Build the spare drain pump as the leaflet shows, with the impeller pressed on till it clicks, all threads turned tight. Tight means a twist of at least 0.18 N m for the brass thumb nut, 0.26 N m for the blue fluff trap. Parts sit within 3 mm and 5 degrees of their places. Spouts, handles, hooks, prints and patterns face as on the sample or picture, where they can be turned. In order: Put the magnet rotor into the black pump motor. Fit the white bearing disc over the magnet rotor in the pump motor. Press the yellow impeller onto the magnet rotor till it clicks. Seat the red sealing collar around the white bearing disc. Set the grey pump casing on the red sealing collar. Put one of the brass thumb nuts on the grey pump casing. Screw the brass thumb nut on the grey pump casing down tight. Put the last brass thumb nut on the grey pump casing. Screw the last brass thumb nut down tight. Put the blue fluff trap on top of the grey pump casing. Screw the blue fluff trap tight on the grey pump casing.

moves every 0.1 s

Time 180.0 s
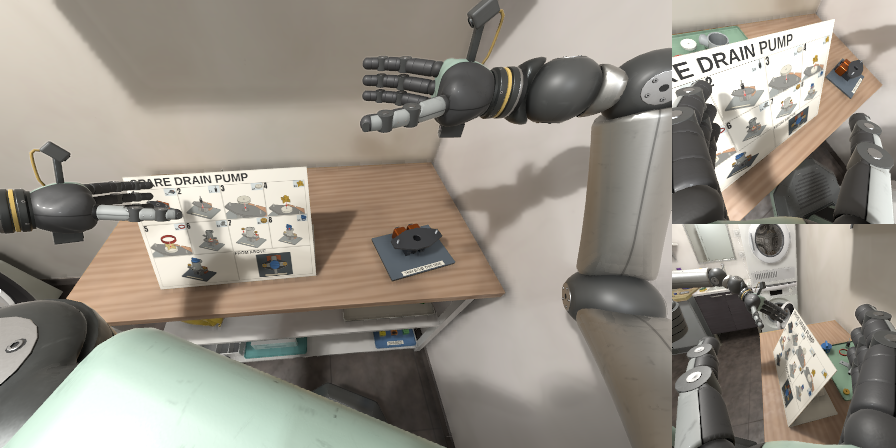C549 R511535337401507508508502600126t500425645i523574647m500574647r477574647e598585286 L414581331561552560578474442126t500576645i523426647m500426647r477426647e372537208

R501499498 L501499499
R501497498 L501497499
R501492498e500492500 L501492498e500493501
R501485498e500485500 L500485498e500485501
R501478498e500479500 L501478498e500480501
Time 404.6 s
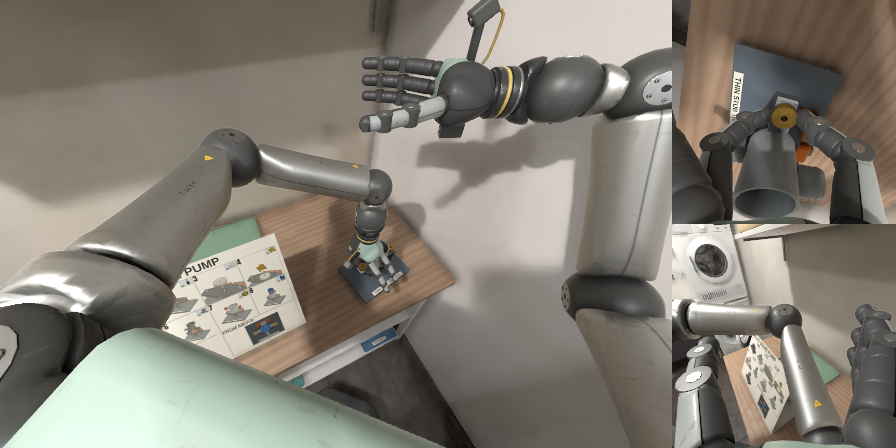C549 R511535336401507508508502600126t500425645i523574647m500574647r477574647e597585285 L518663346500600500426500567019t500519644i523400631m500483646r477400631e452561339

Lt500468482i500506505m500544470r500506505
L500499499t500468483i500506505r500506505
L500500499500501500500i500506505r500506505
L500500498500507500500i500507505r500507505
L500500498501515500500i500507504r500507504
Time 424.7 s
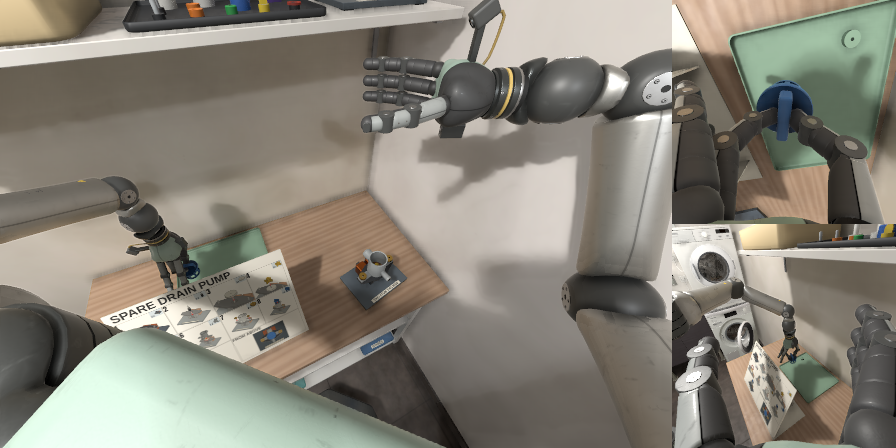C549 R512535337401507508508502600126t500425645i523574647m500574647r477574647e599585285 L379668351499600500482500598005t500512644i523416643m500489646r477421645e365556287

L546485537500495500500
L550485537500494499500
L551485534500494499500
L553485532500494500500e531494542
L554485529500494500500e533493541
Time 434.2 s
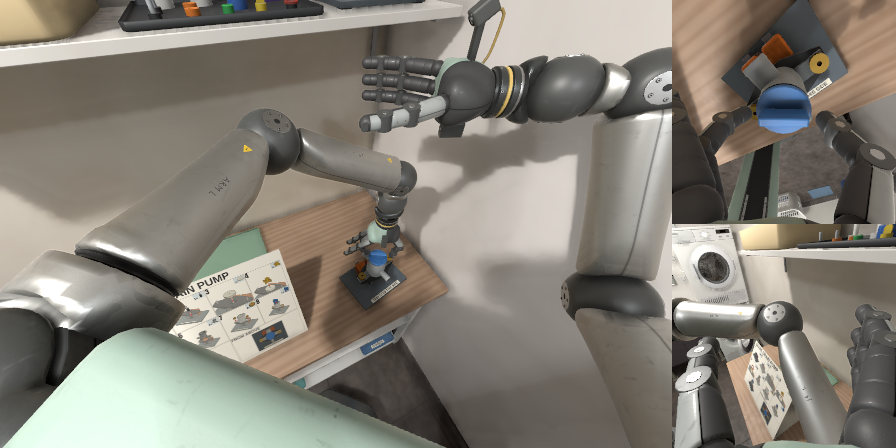C549 R511535336401507508508502600126t500425645i523574647m500574647r477574647e597585285 L532661357499600499599501486063t500541645i523402633m500461647r477398629e471552335

L498499499500450500500
L498499499500450500500e499511501
L498499498500449500500
L498499498500449500500
L499500498500448500500
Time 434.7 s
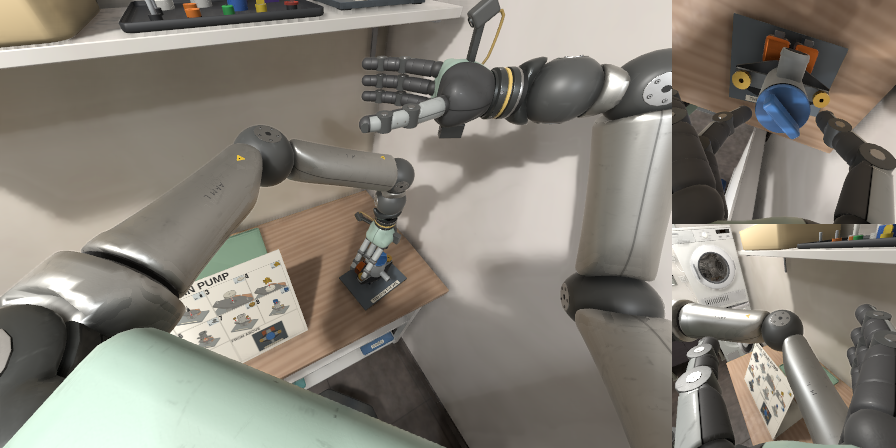C549 R511535336401507508508502600126t500425645i523574647m500574647r477574647e597586285 L531662357500600499562501579063t500541645i523402633m500461647r477397629e467559336

L499499499500449500500e503507500
L498499498500450500500e503499500
L500499498500449500500e503499499
L499500498500448500500e505502500
L499499498500449500500e505500500
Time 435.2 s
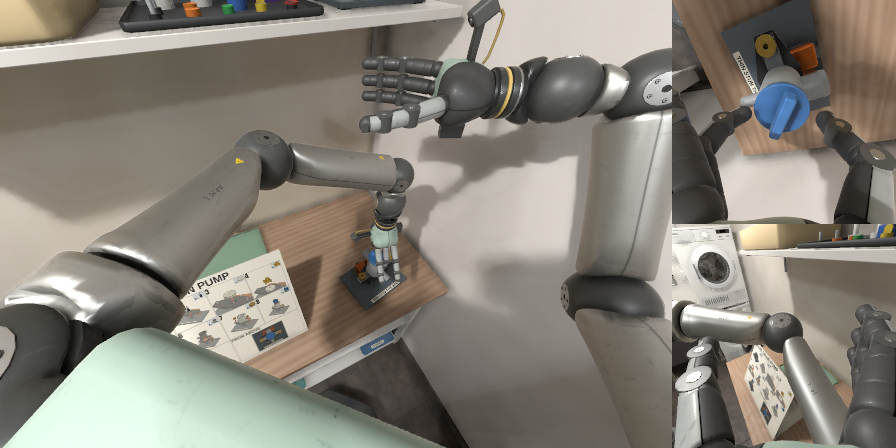C549 R511535336401507508508502600126t500425645i523574647m500574647r477574647e597585285 L531662357500600500470500595063t500541645i523402633m500461647r477397629e467561336

L500499498500449500500e504500499
L500499498500450500500e505501499
L500499498500450500500e504504499
L500499498500451500500e504503499
L500500498500462500500
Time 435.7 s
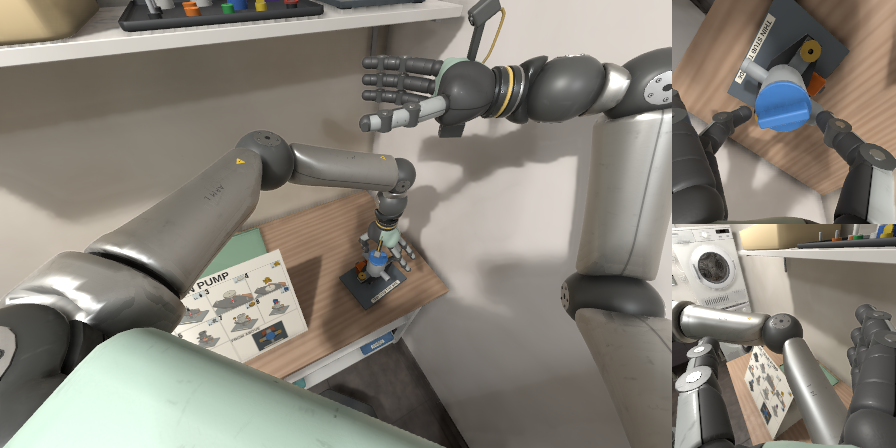C549 R511535336401507508508502600126t500425645i523574647m500574647r477574647e597585285 L531661356499600500405499532063t500541645i523402633m500461647r477397629e467561336

L500499499500476499500
L499499499500489499500
hold
hold
L499499499500500500500t500498500m500502500
Lt500495500m500505500
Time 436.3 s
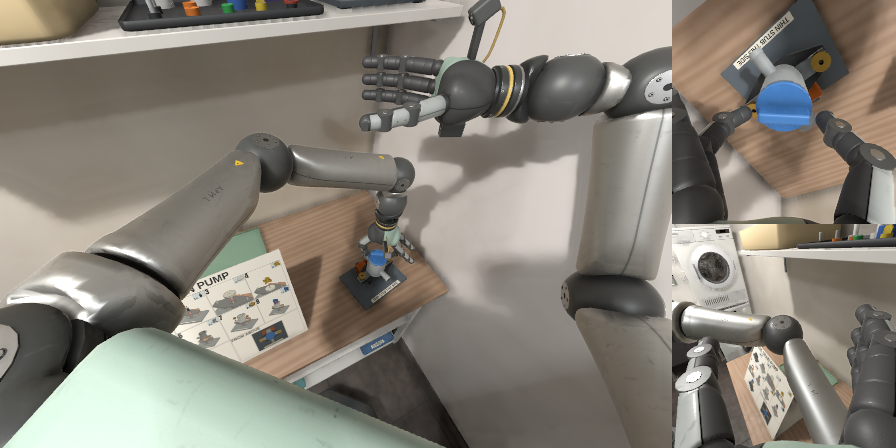C549 R511534336401507508508502600126t500425645i523574647m500574647r477574647e597585285 L532661356500600500401500510062t500541645i523402633m500461647r477397629e467562336

hold
Lt500495500m500505500
Lt500495500m500505500
Lt500495500m500505500
Lt500495500m500505500
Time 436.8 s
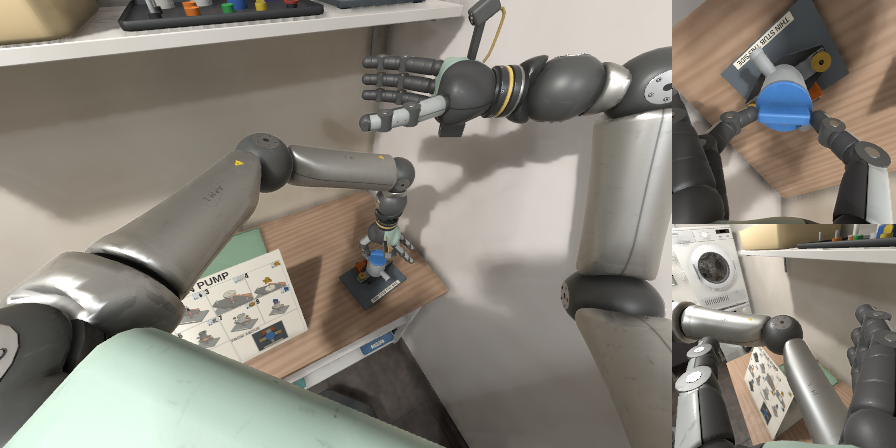C549 R511535336401507508508502600126t500425645i523574647m500574647r477574647e597585285 L532661356500600500401500511048t500534645i523402633m500468647r477397629e467562336

Lt500495500m500501500
Lt500494499m500510498r500501501
Lt500482495i500499499m500528491r500505505
Lt500472490i500502501m500543480r500506505
Lt500469488i500505504m500546477r500506505
Lt500468488i500505504m500546477r500506505
Li500503502r500506505
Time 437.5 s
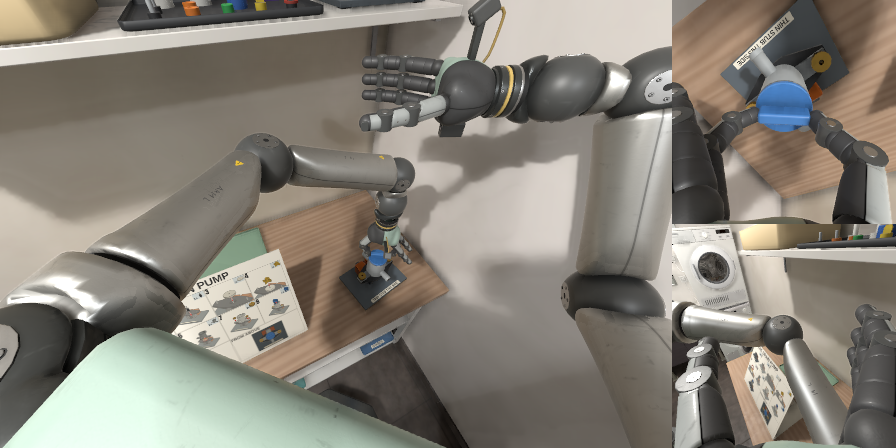C549 R511535336401507508508502600126t500425645i523574647m500574647r477574647e597585285 L531661356500600500401500511043t500531644i523408638m500470646r477404635e467562336

L499499499500502500500i500502501r500507505
L499499499500514500500i500502501
L499500498500528500500i500503502e506490499
L499501498500541500500i500505503r500504502
L499501498500548500500r500505503
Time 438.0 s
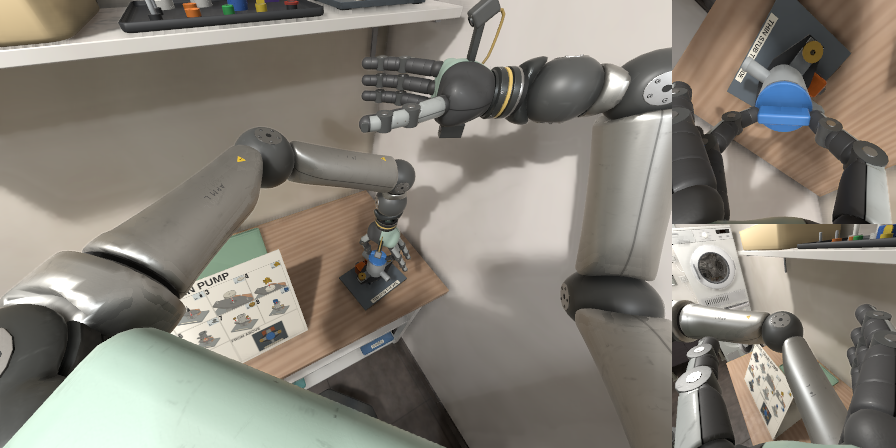C549 R511535336401507508508502600126t500425645i523574647m500574647r477574647e597585285 L532662356500600500407500538043t500531644i523411640m500470646r477411640e468559336

L499501498500551500500
L499502498500552500500i500502501r500505503
L499502498500553500500
L499502497500552500500i500502501r500502501e510488498
L499502497500552500500
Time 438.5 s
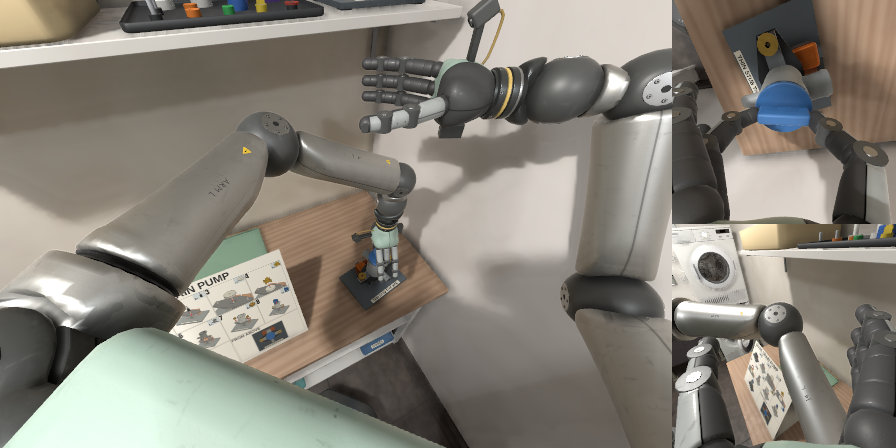C549 R511535336401507508508502600126t500425645i523574647m500574647r477574647e597586285 L532662357500600499479501598043t500531644i523416643m500470646r477417644e471552336

L498503498500551500500i500503501
L498503498500552500500e507497497
L498503498500552500500e504501499
L498503498500552500500i500503501r500501500e502505500
L498503498500552500500e502505500
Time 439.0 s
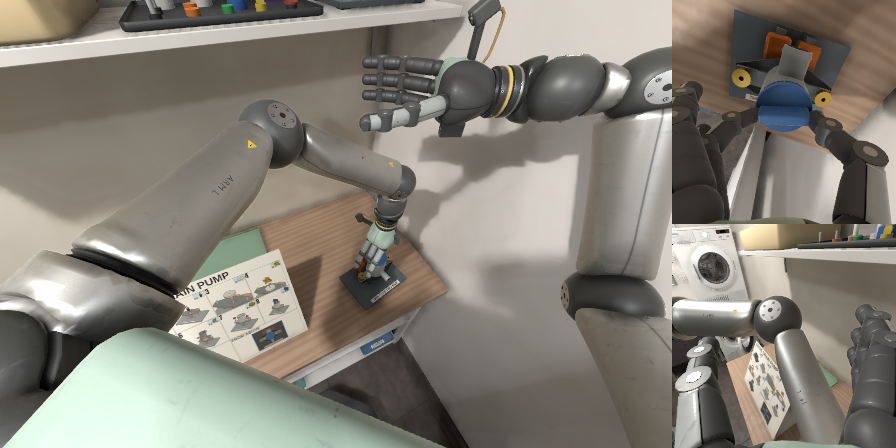C549 R511535336401507508508502600126t500425645i523574647m500574647r477574647e597585285 L531662357499600499575501566043t500531644i523420644m500470646r477418644e473548335

L498504498500552500500e502505500
L498504498500552500500i500502501r500503501e502506500
L498504499500552500500e503502500
L497504499500552500500e502502500
L498504499500552500500e502505500
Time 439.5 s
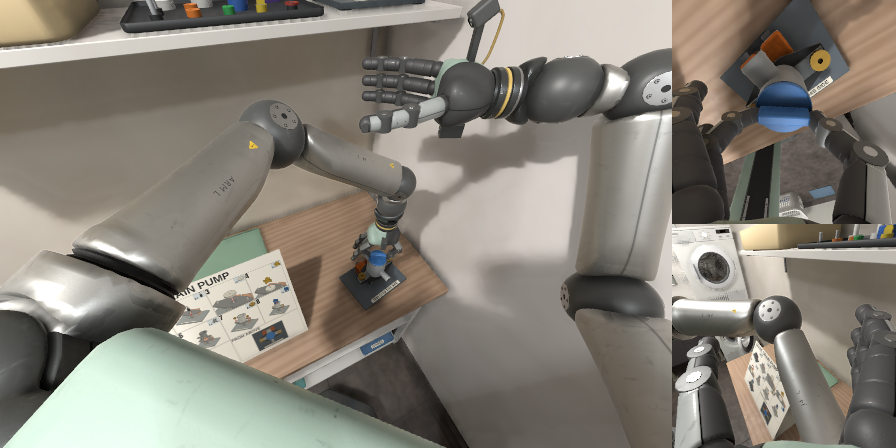C549 R511535336401507508508502600126t500425645i523574647m500574647r477574647e597585285 L532663357499600500597501475043t500531644i523423645m500470646r477421645e473548335

L498504499500550500500e501507500
L498504499500538500500e501505501
L498504499500523500500e502504500
L498504499500511500500
L498504499
